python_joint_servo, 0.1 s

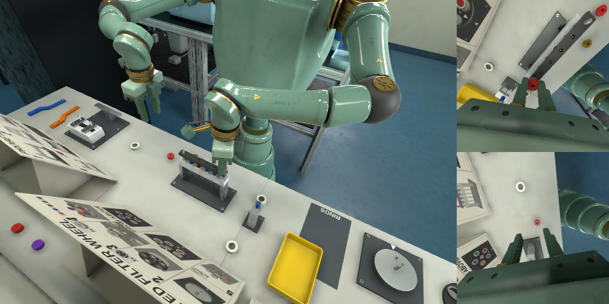R joints 69 43 -73 110 115 -118 12, 416 -191 191, -1 1 -100, -100 -1 1, 42. L joints 77 24 -88 92 109 -104 37, 453 87 155, 1 0 -100, -90 -44 -1, 21. Torso joints 483. Base. Camera 809 280 642, -61 -31 -73, -50 87 5
right.servo_j([1.207, 0.757, -1.278, 1.915, 2.005, -2.059, 0.217])
right.gripper.move(0.042)
left.servo_j([1.346, 0.423, -1.541, 1.610, 1.894, -1.813, 0.646])
left.gripper.move(0.021)
torso.move(0.483)
base.move(0.000, 0.000, 0.000)

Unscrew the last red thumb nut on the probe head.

right.servo_j([1.207, 0.756, -1.279, 1.916, 2.006, -2.060, 0.218])
left.servo_j([1.389, 0.427, -1.598, 1.619, 1.902, -1.760, 1.104])
left.gripper.move(0.000)
